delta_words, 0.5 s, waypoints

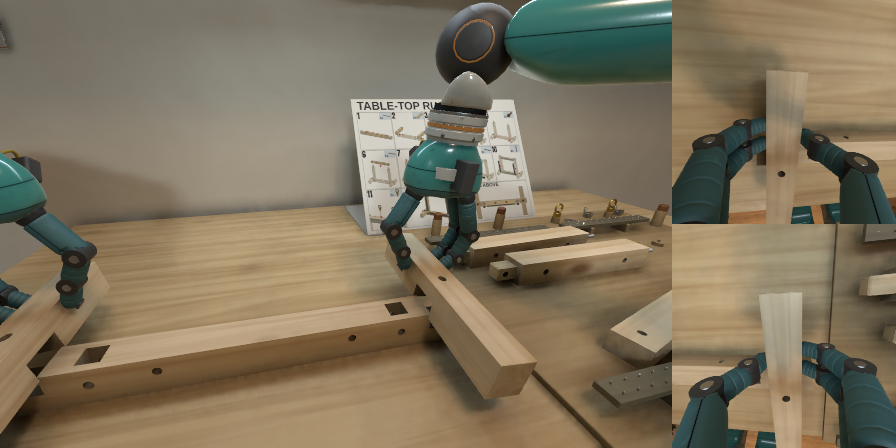R 110 185 332, -11 99 1, 97 10 23, 29, tips 0 -23 145, 12 23 146, -12 23 146. L -291 182 243, 11 99 5, 97 -11 22, 29, tips 0 23 145, 12 -23 146, -12 -23 146. Base. Head -13 22. Camera 258, 0 38 92, 100 0 0

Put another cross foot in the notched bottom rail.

R down 11 away 1 tipnear 3 tipright 1 close 15t500542476i500463481m500462479 L right 1 down 11 away 1 tipnear 4 tipright 1 close 15t500458475i500539479m500539478 B500500500
